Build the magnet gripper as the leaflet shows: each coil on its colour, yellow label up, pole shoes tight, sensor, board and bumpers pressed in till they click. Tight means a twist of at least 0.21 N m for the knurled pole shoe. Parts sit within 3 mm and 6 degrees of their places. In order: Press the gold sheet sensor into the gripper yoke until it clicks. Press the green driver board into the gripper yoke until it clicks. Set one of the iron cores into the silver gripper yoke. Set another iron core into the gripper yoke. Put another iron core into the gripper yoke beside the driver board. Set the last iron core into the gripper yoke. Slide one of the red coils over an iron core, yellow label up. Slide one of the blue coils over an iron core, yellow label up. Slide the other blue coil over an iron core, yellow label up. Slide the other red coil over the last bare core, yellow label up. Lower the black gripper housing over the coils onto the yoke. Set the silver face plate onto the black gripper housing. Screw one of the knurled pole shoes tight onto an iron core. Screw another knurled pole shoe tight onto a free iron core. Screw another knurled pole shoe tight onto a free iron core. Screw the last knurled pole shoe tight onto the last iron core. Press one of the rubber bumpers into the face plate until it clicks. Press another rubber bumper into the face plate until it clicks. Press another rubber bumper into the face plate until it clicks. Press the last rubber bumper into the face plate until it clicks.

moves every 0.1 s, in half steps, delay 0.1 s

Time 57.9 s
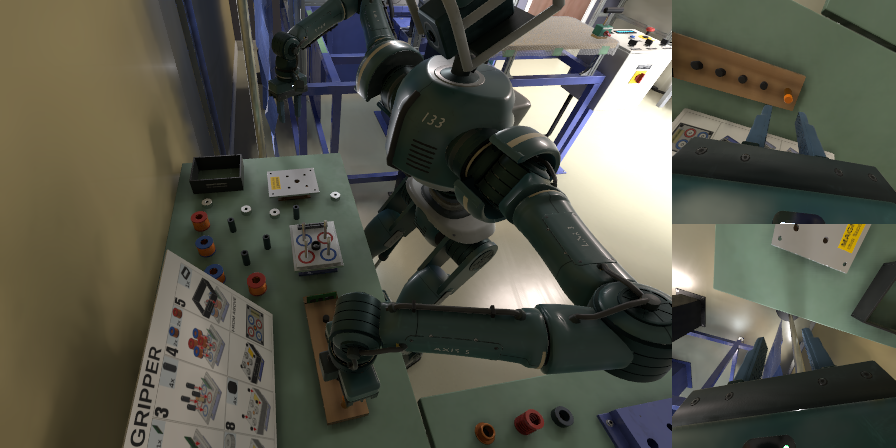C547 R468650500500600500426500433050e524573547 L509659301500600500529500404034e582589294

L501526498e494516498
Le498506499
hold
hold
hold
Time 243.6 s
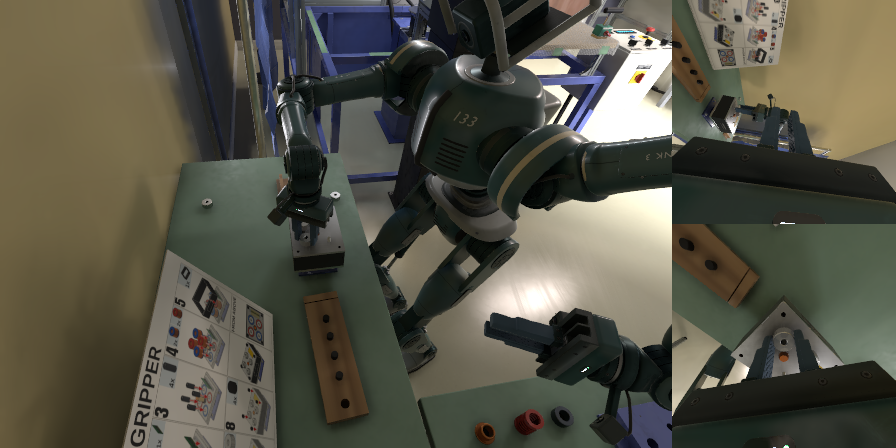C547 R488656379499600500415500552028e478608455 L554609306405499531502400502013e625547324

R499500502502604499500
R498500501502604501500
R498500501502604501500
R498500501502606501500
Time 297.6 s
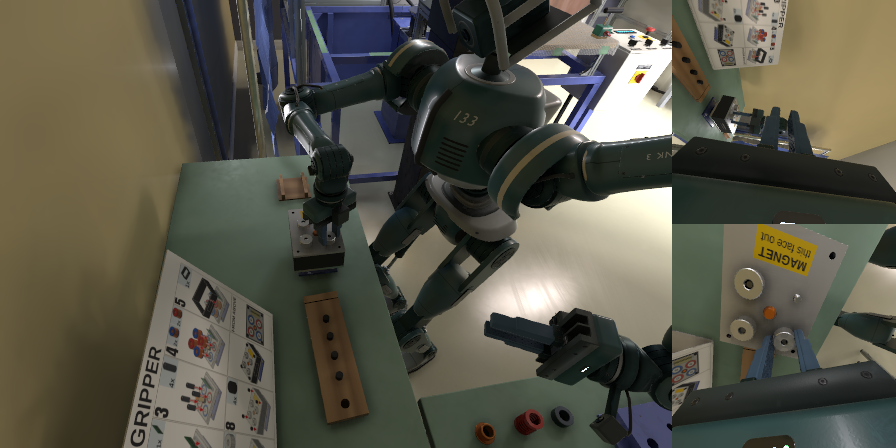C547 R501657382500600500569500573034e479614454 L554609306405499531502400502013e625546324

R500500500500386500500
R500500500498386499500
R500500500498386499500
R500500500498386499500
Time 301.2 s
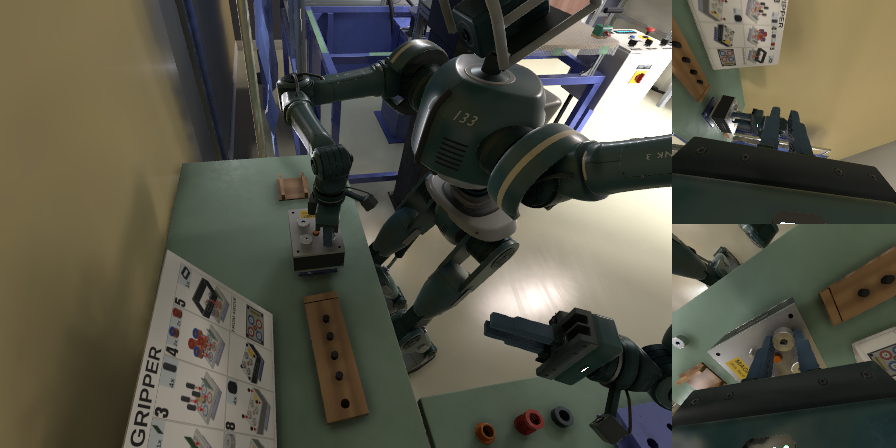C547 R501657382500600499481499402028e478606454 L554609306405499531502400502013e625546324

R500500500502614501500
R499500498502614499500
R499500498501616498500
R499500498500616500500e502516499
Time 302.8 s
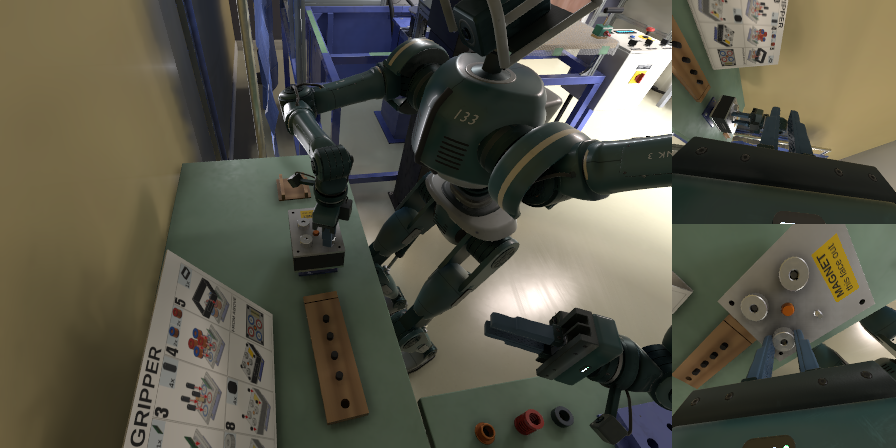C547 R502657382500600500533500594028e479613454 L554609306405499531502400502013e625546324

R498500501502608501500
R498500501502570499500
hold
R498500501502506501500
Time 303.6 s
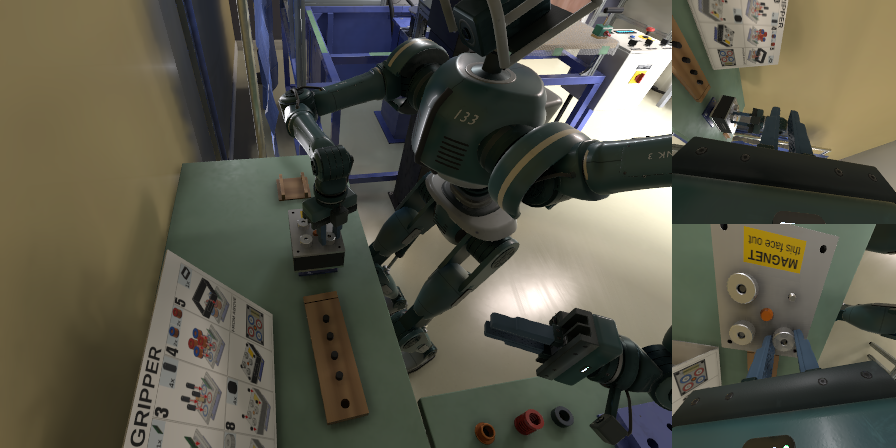C547 R502658381500600500581500558028e480615454 L554609306405499531502400502013e625546324

R498500501500386500500
R500500500500384500500
R500500500498384499500
R500500500498384499500
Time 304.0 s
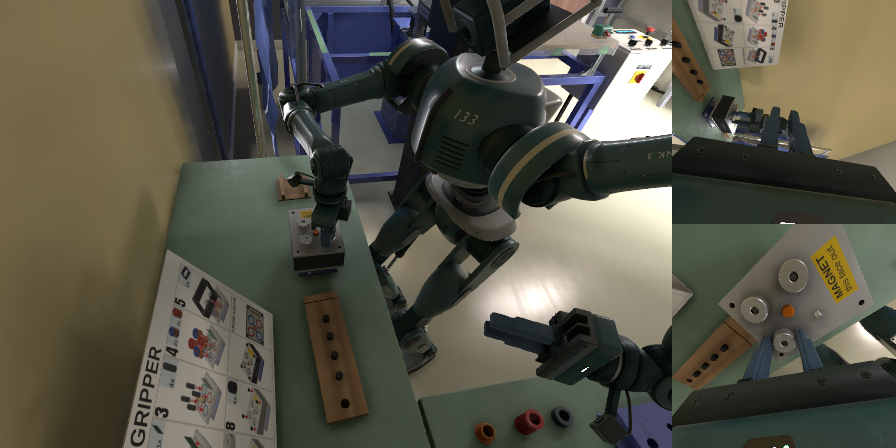C547 R501658382500600501515499599034e479613454 L554609306405499531502400502013e625546324

R500500500498384499500
R500500500498384499500
R500500500498386499500
R500500500498384501500
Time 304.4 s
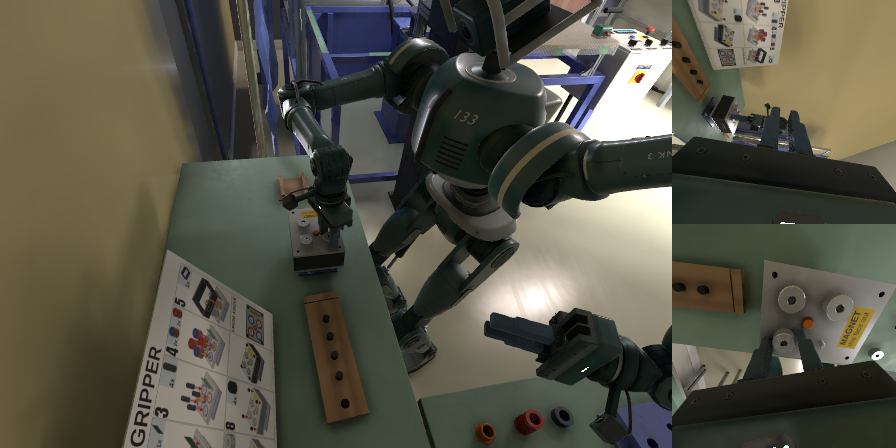C547 R501658382500600500436500577034e479611454 L554609306405499531502400502013e625546324

R500500500498386501500
R500500500500384500500
R500500500500386500500
R501500498498386499500
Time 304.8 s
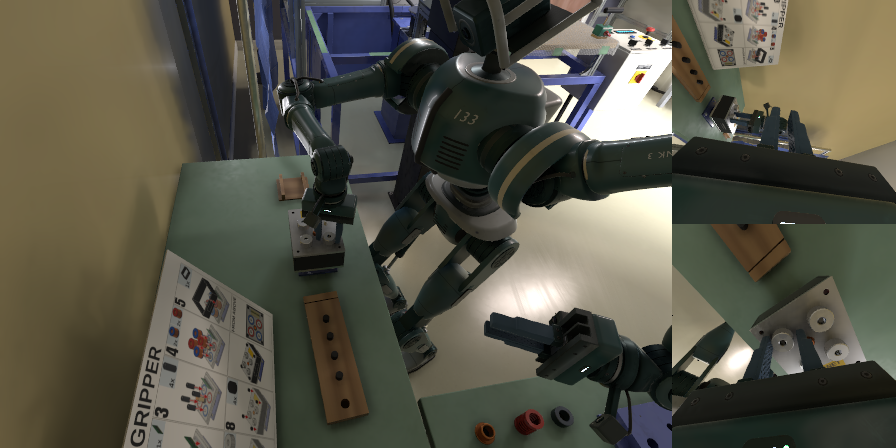C547 R501658382500600500400500495034e479609454 L554609306405499531502400502013e625546324

R500500500498386499500
R500500500498386499500
R500500500498386499500
R500500500498386499500
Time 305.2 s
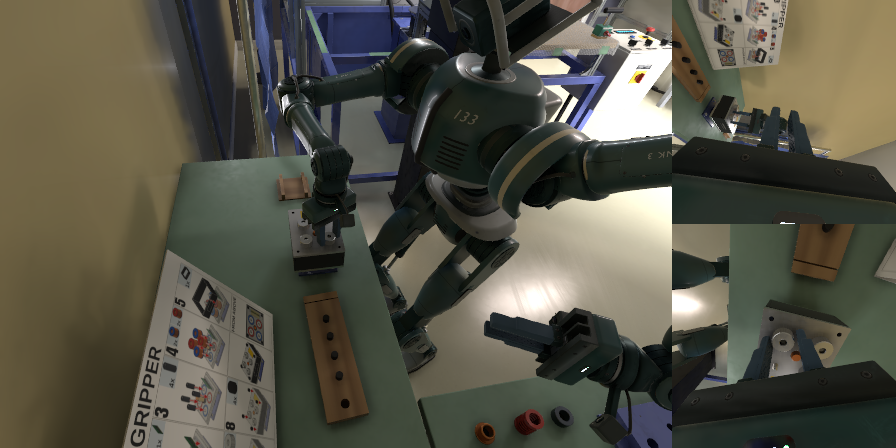C547 R501658382500600500428500431034e478608454 L554609306405499531502400502013e625546324

R500500500498384501500
R500500500498384501500
R500500500500384500500
R500500500500384500500
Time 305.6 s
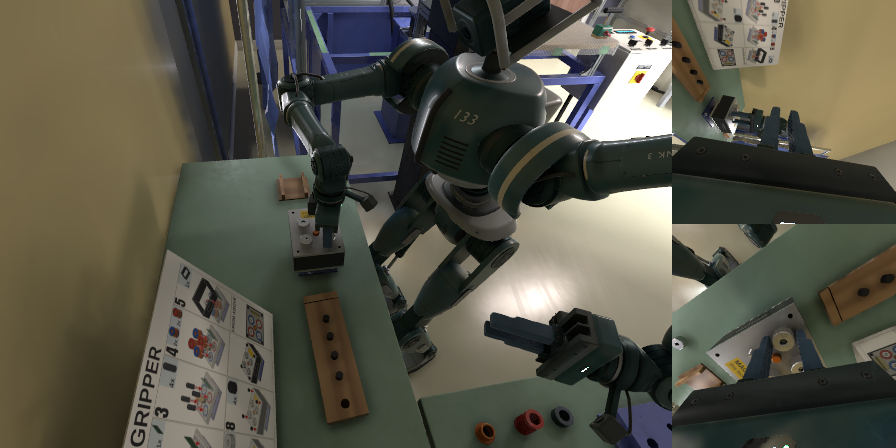C547 R501658382500600499502499400034e478606455 L554609306405499531502400502013e625546324

R500500500498384499500
R500498500498386499500
R500498500500386500500
R501500498499384502500
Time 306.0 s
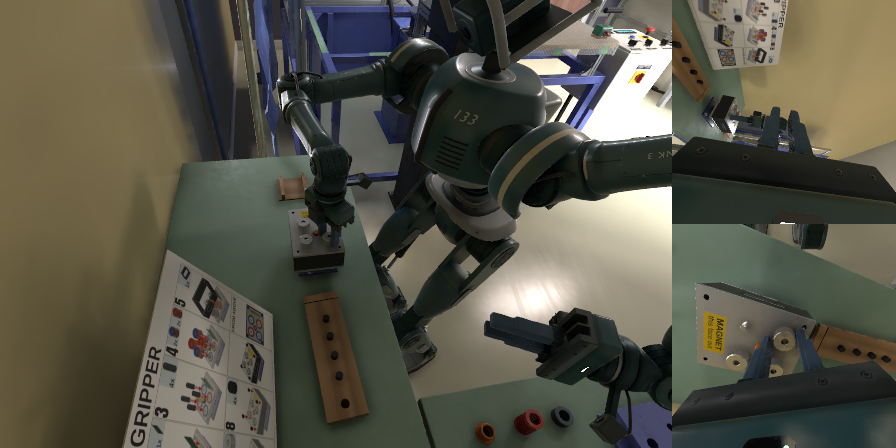C547 R501657382501600500581499441034e478605454 L554609306405499531502400502013e625546324

R500500500498384501500
R500500500498400499466
R500500500500478500500
R502502501502560501500
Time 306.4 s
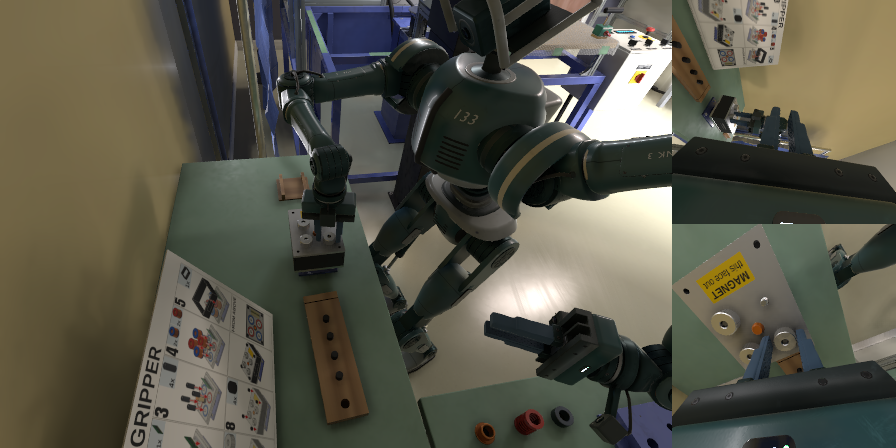C547 R501658382501600500600499495029e478605454 L554609306405499531502400502013e625546324

R498500499502604501500
R498500499500614500500
R498500499500616500500
R498502499502616501500
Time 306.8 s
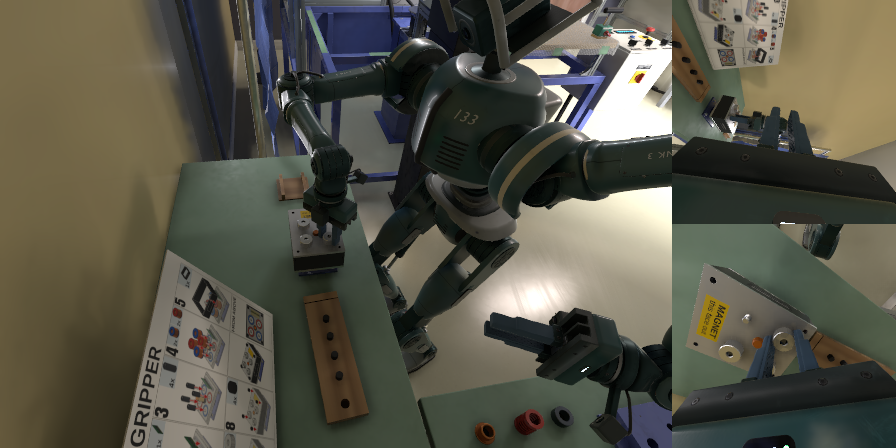C547 R501658382500600499567500426028e478605454 L554609306405499531502400502013e625546324

R498502499502614499500
R498502499502616501500
R498502499500614500500
R498502499502614501500
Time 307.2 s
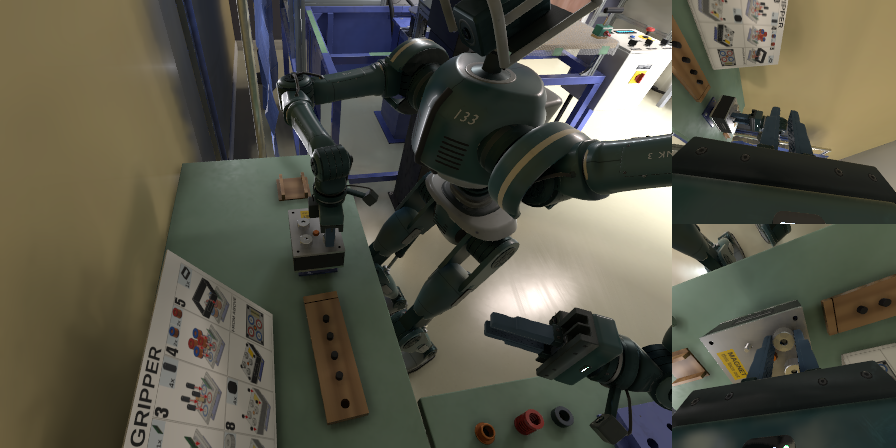C547 R501658382500600500502500400028e478606454 L554609306405499531502400502013e625546324

R498502499502614501500
R498502499502616501500
R498500499502614501500
R498502499502614501500
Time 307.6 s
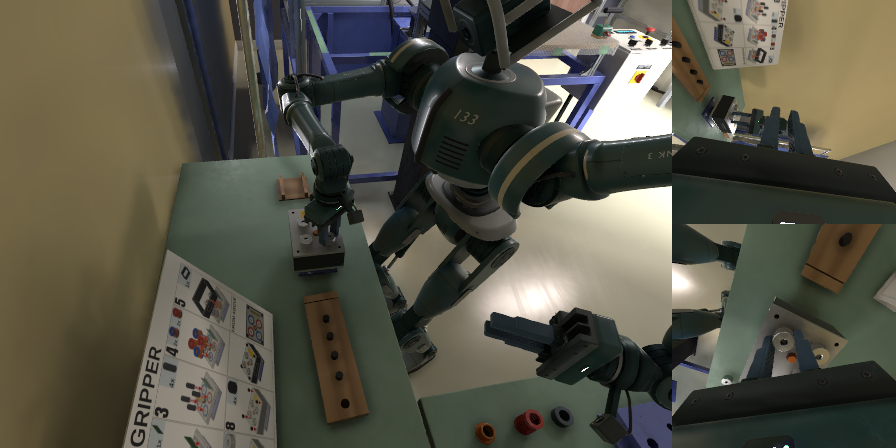C547 R501658382500600500422500438028e478607454 L554609306405499531502400502013e625546324

R498502499502616501500
R498502499502616501500e501512498
R498502499500614500500
R498502499500616500500
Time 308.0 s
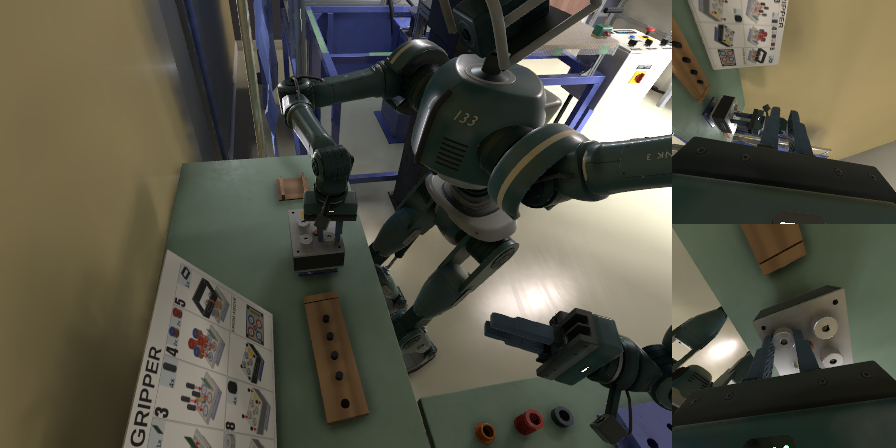C547 R501658382500600500400499504028e478608454 L554609306405499531502400502013e625547324

R498502499502616501500
R498502499502616501500
R498502499502616501500
R496502499502606501500
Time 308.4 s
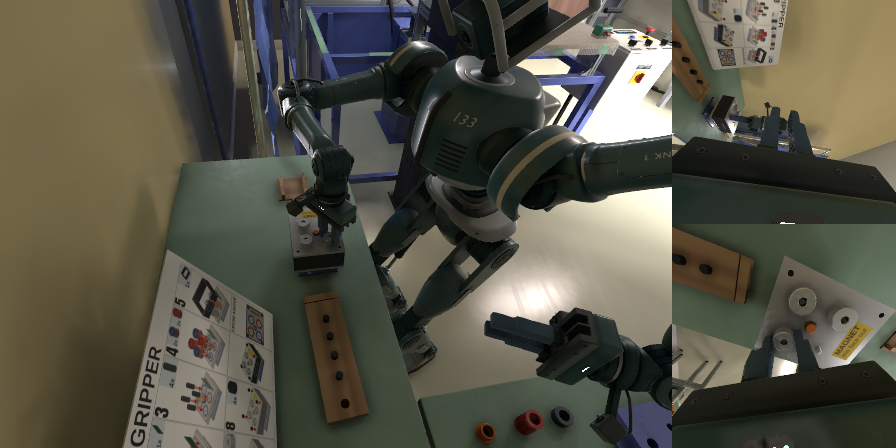C547 R501658382500600500443500582028e479610454 L554609306405499531502400502013e625547325

R498502499500572500500
hold
R500500500500506500500
hold
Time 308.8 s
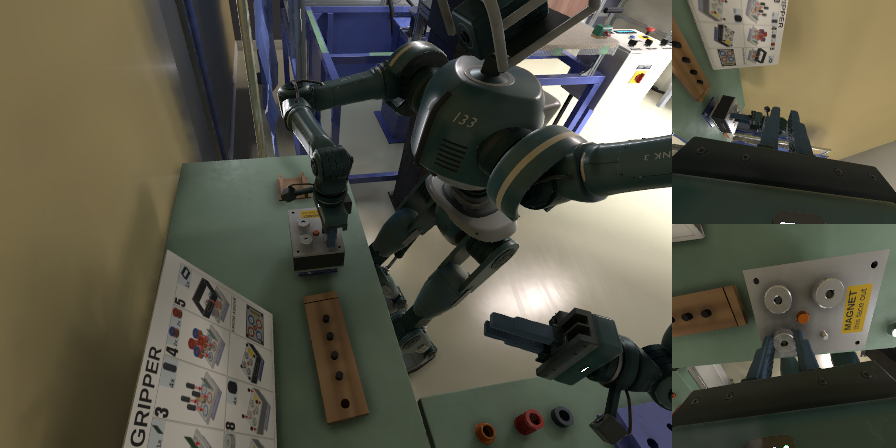C547 R501658382500600500471500596028e479611454 L554609306405499531502400502013e625547325

R500500500500508500500
R500500500502546501500e502510499
R500500500502590499500
R500502500502612499500
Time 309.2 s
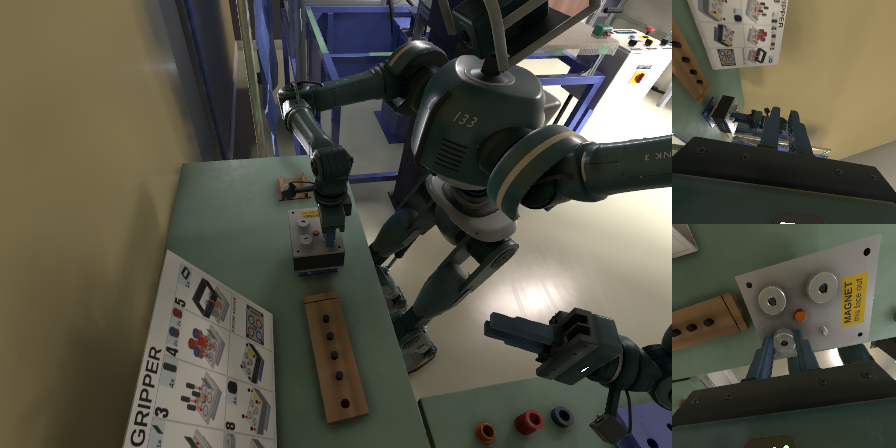C547 R501658382500600501501499600029e479612454 L554609306405499531502400502013e625546324

R500502500502616501500
R500500500502618501500
R501500498502610501500
R500500500500570500500
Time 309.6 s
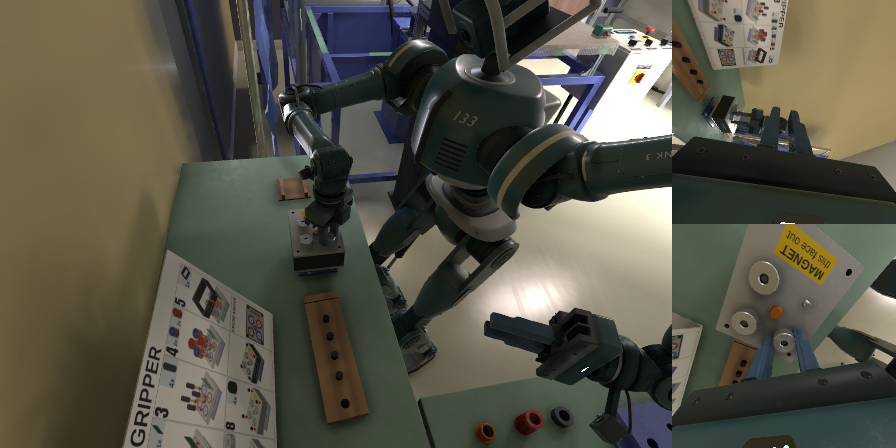C547 R501658382500600500573500569029e479614454 L554609306405499531502400502013e625547324

R499500498500530500500
hold
hold
R498500499500502500510
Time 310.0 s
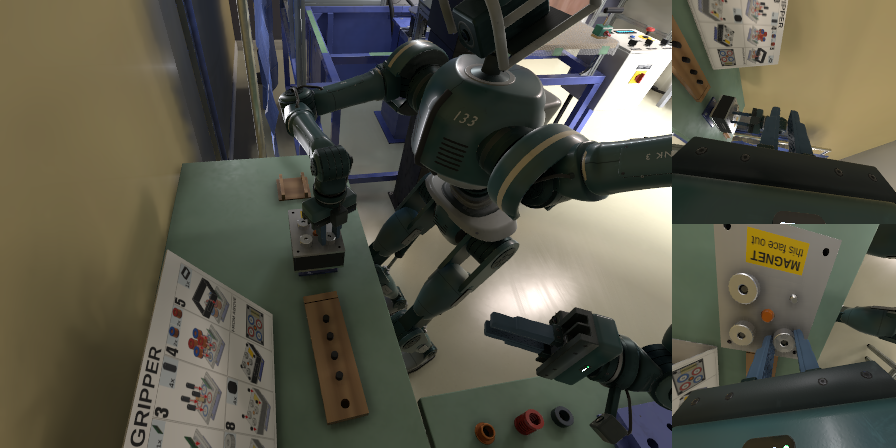C547 R501658382500600500581500559028e479614454 L554609306405499531502400502013e625547324

R498500499500502500506
hold
hold
R502498501500498500500
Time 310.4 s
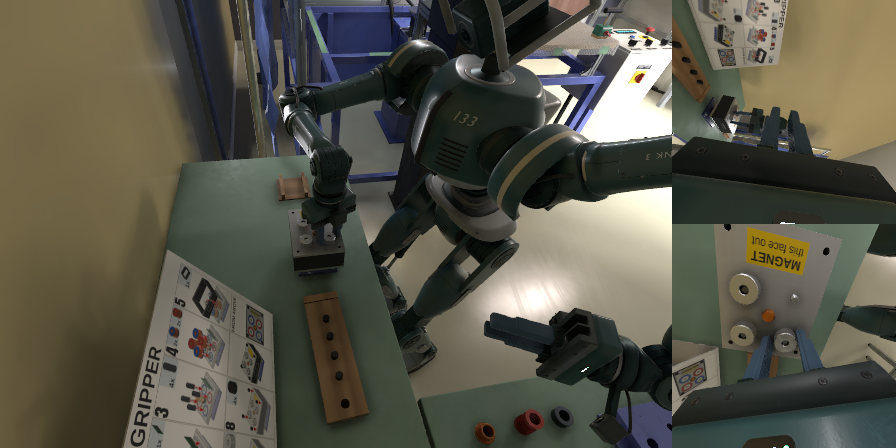C547 R501658382500600500582500558034e479614454 L554609306405499531502400502013e625547324

R502486501500492500500
R501474502502484501512
R499470512503468503500e496470501
R500474523505452506500e490454514
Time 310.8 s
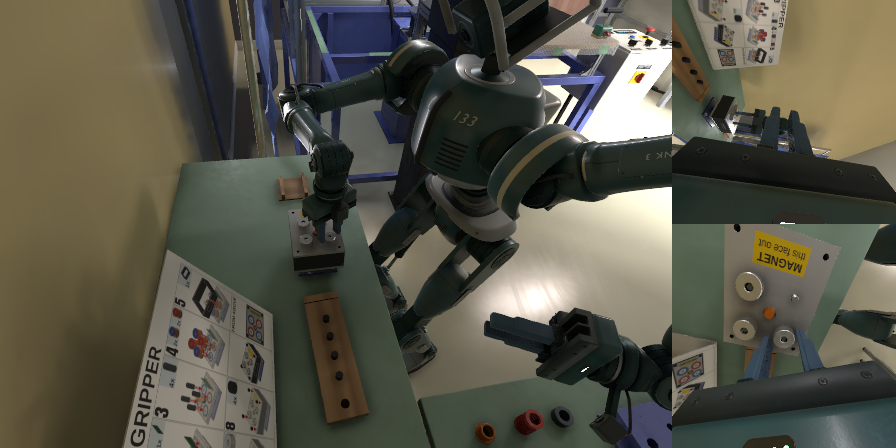C547 R501654383499600501574499567044e479611454 L554609306405499531502400502013e625546324

R501480534505442506500
R501486538505442506500
R499492537502442507500e491466531
R499496539502440507500e490462535
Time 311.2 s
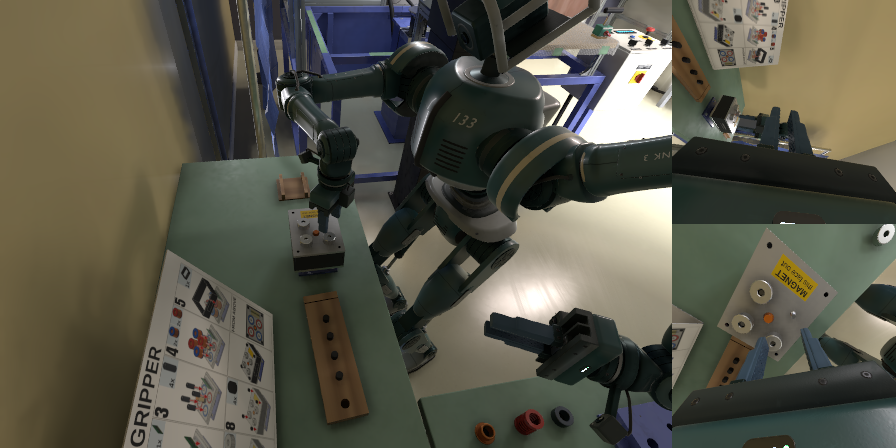C547 R501651390494600503540500591046e477604459 L554609306405499531502400502013e625547325

R501498540502440509500
R501502540502442507500
R499500537500442508500
R499502537500442508500
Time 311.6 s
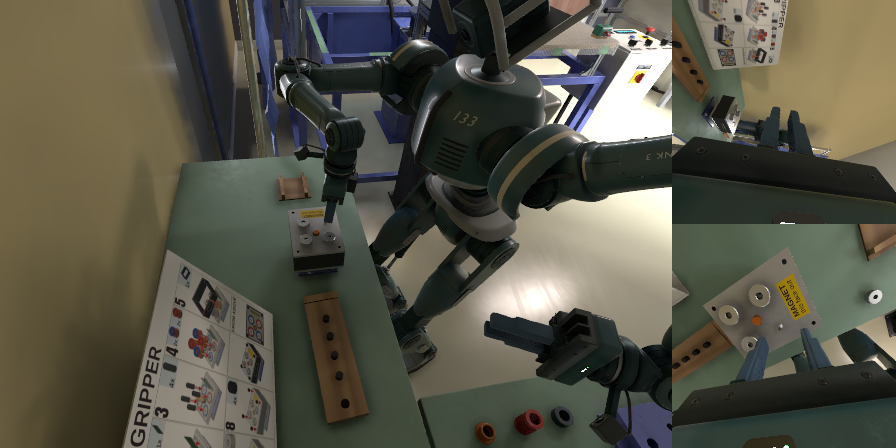C547 R501650397488599501504500600046e476601464 L554609306405499531502400502013e625547324

R502502536500442508500
R502504536498442508500
R502504536496442507500
R502506536496442507500
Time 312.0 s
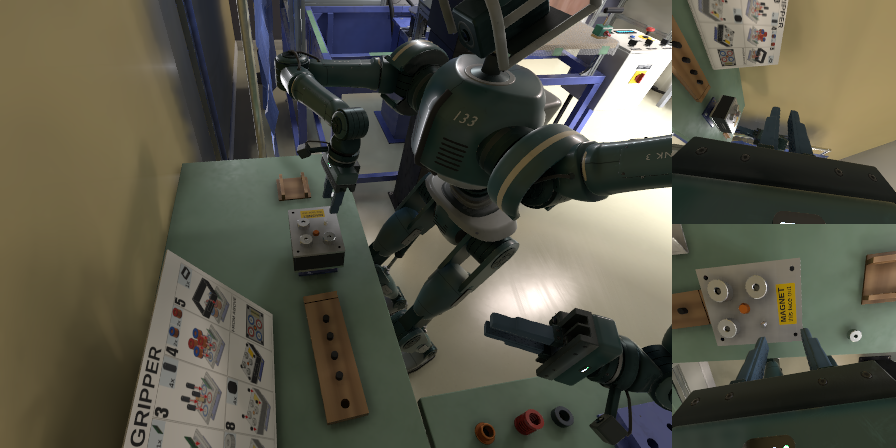C547 R501651405483598493463500593046e475601474 L554609306405499531502400502013e625547324

R502506536496440507500
R504508535496440505500
R504508535494442505500
R504510535493442504500
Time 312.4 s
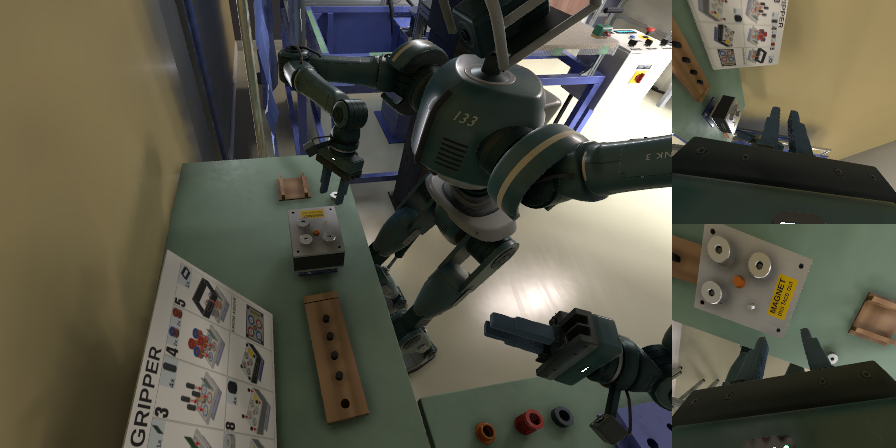C547 R502652412484597483427500569046e475602487 L554609306405499531502400502013e625547324

R504510535493442504500
R504510535493442504500
R505510533493440504500
R507510533491440502500
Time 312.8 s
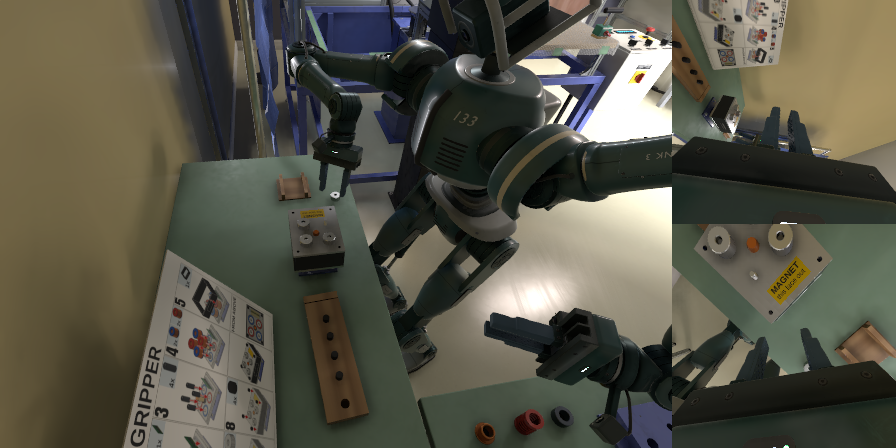C547 R503654419490596472406500533046e479605503 L554609306405499531502400502013e625547324

R507510533491442502500
R508512536491442502500
R508512536492440500500
R508510536492440498500
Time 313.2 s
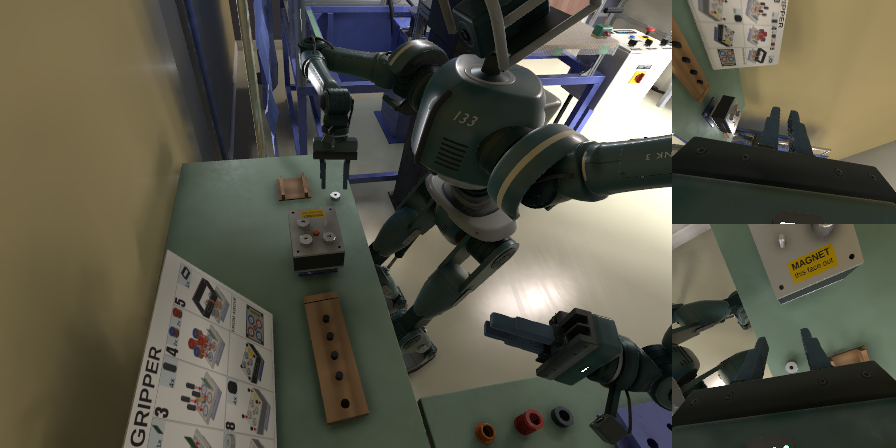C547 R504657426503594465400500491046e487607518 L554609306405499531502400502013e625547324

R506510537490440497500
R508512538490440497500
R508512538492442498500
R508512538493442496500
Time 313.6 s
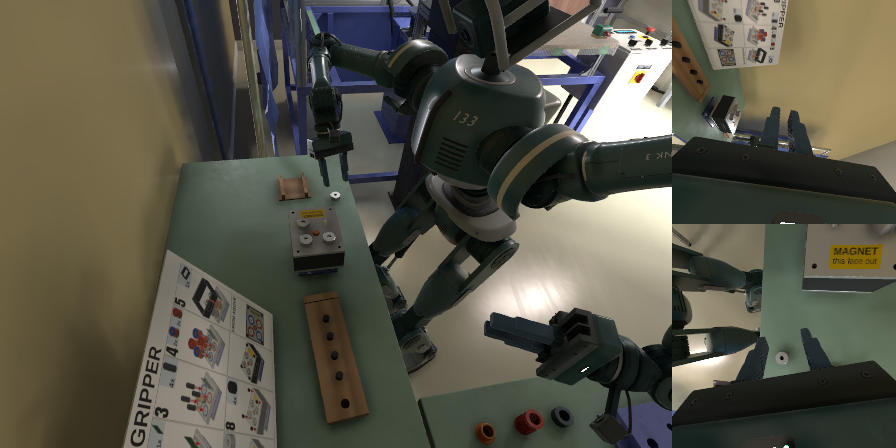C547 R506659434520591465413500451046e494607529 L554609306405499531502400502013e625547324

R509514540493440494500
R509520540495440494500
R508530538495448496500e504504501
R505538533497460497500e503500505
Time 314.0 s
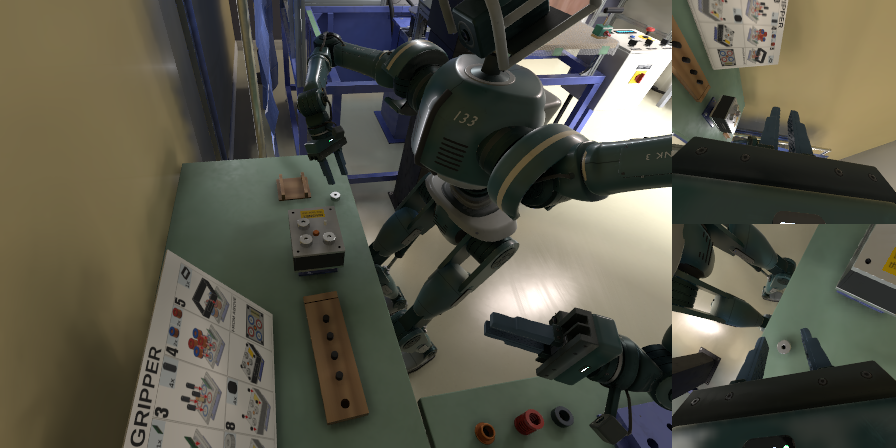C547 R507663442537589473441500420046e498608532 L554609306405499531502400502013e625547324

R502540521499478498500e501508498
R500538508e499512498
R500524500
hold
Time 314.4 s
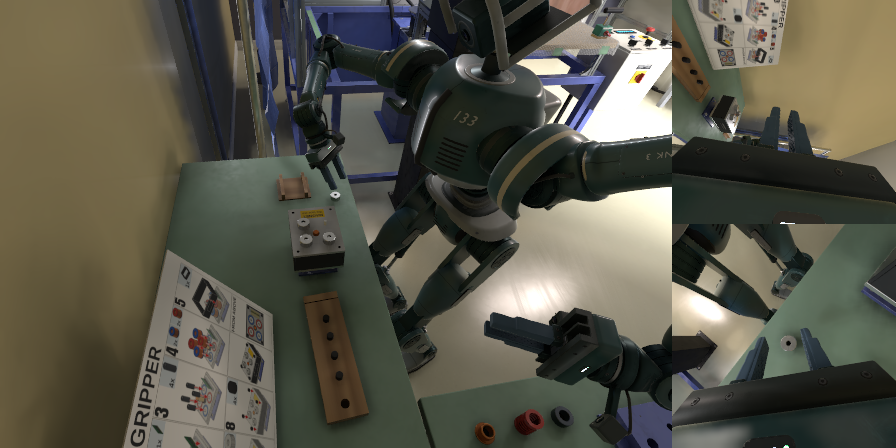C547 R508671446542588478452500412046e498609532 L554609306405499531502400502013e625546324

R500500500
hold
hold
R498512501500500500494
R495526503
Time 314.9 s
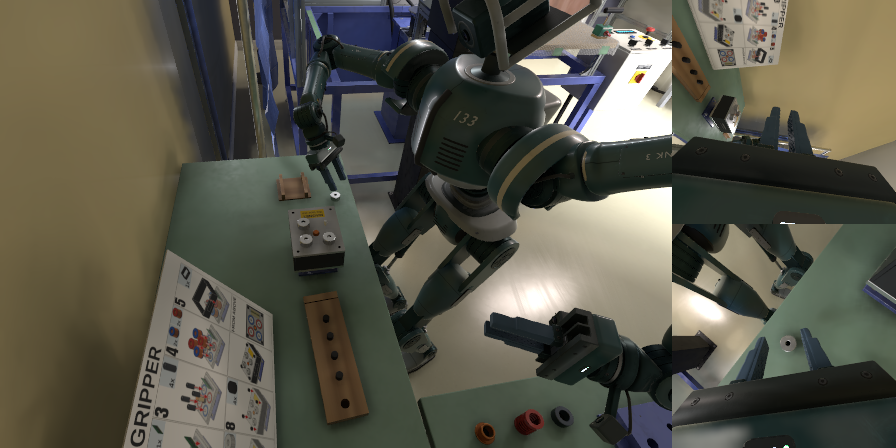C547 R508672446541588478452500412040e498610532 L554609306405499531502400502013e625546324

R495542503500498500500
R495550503499498502500
R498548501
R498534499
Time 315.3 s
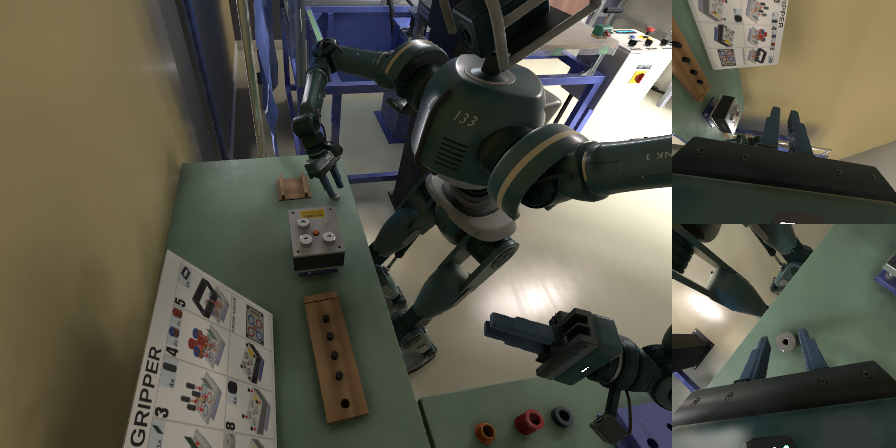C547 R507681447541588478453500412040e497613531 L554609306405499531502400502013e625546324

R500520500
hold
hold
R500498500500500500460
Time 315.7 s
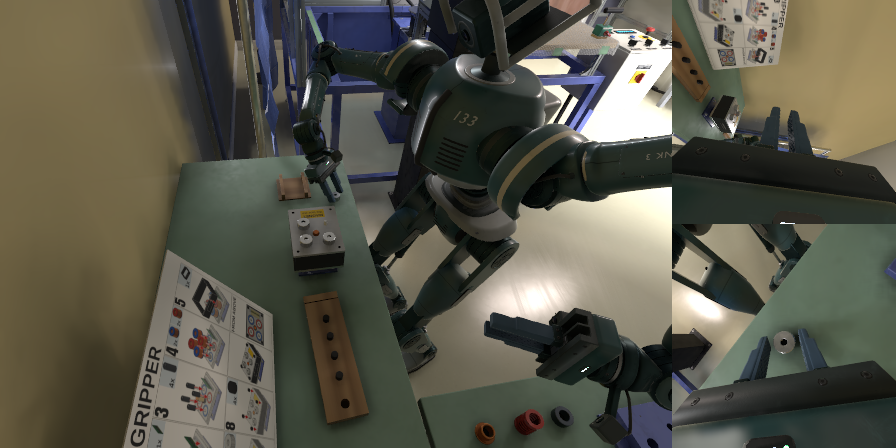C547 R507684447541588478453500412040e497614531 L554609306405499531502400502013e625546324

hold
hold
hold
hold
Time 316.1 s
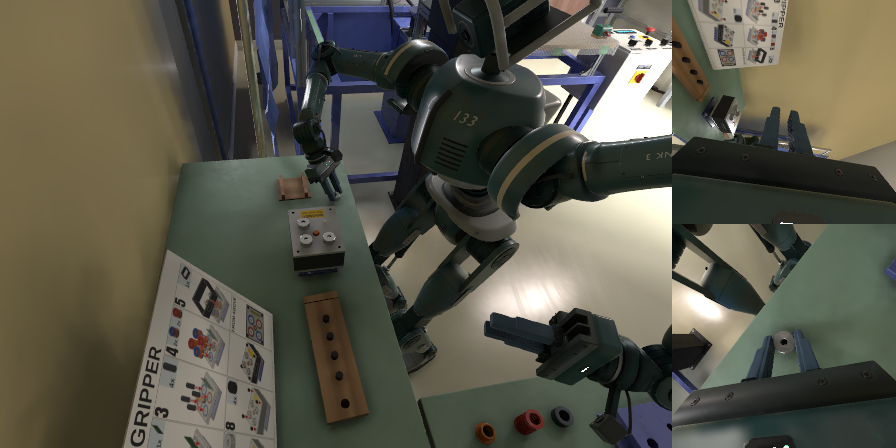C547 R507684447541588478453500412028e497614531 L554609306405499531502400502013e625547324

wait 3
R500482500500496500500
R501462498500490500500
R499436483500472500500
R497420466500454500500e450486444
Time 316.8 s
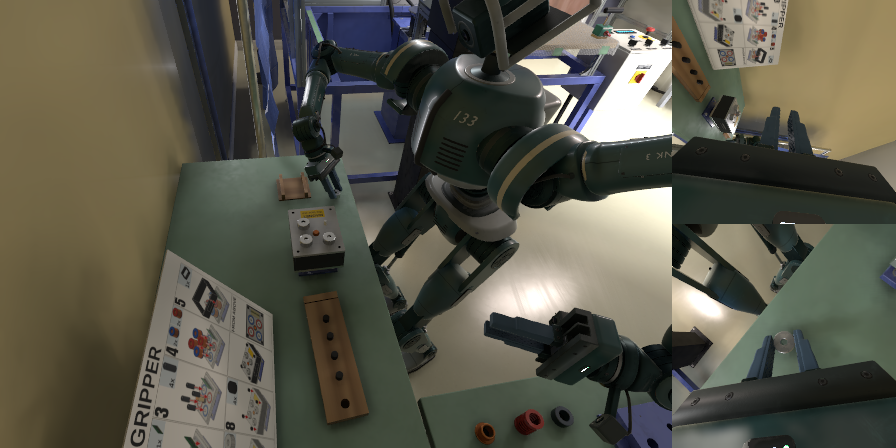C547 R507680446542588479456500410028e497613531 L554609306405499531502400502013e625547324

R493416446500442500500
R491420431500438500500
R490424422500438500500
R488428419500438500500
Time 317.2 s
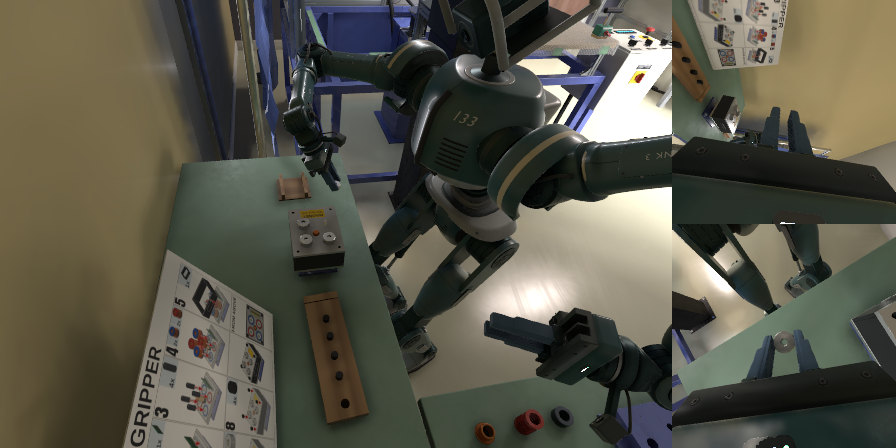C547 R506663436546589496492500400028e484610514 L554609306405499531502400502013e625547324

R487432417498438499500
R487440411498438499500
R486456404498438499500e485458352
R484472399498438499500e502436352 Le499500498
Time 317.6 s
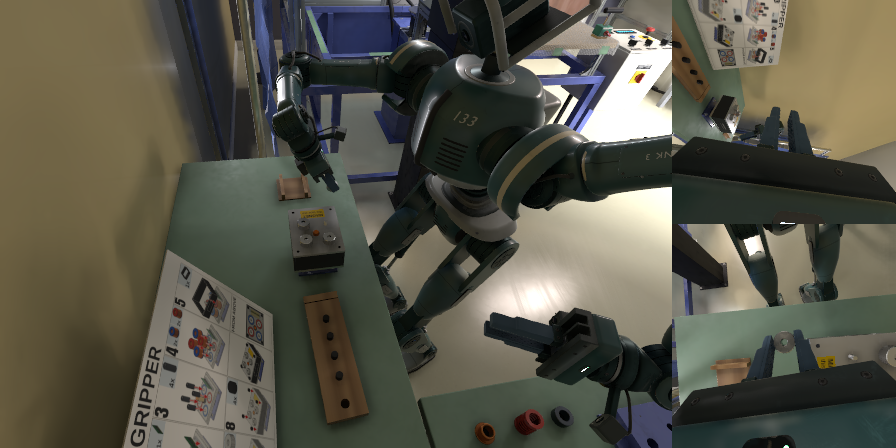C547 R503649419544588517536500407028e475606486 L554609306405499531502400502013e625547324

R482492399499444502500e516432359
R483512409499454502500e527454381
R488530440498472501500e521488423
R495538476
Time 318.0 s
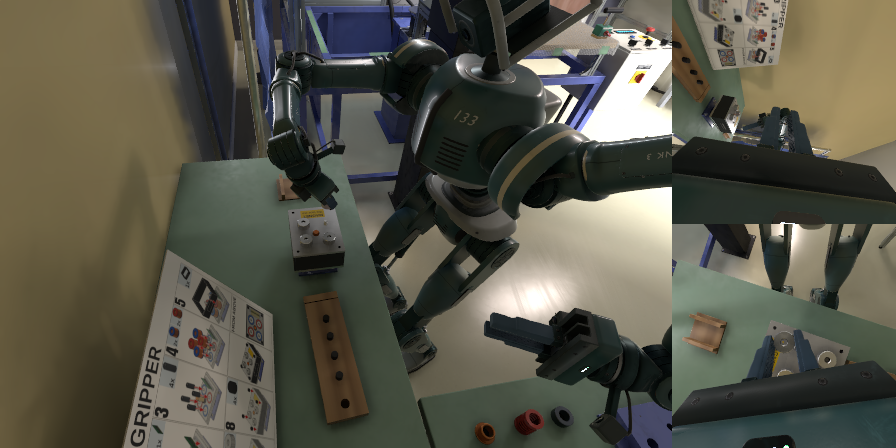C547 R500646399534588534570500429028e478594456 L554609306405499531502400502013e625546324

R497528497
R499512502
R500502500
hold
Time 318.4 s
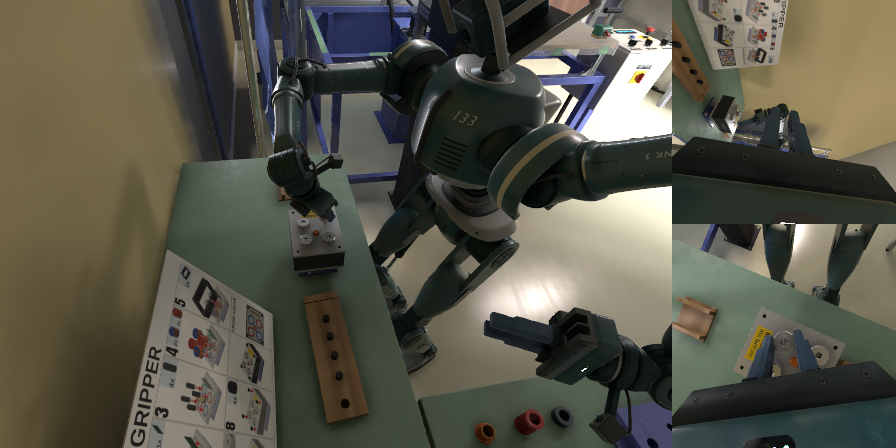C547 R499651396532588534573500432028e479596453 L554609306405499531502400502013e625546324

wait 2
R502502501
R503506503
R503510503502500501500
R501510502
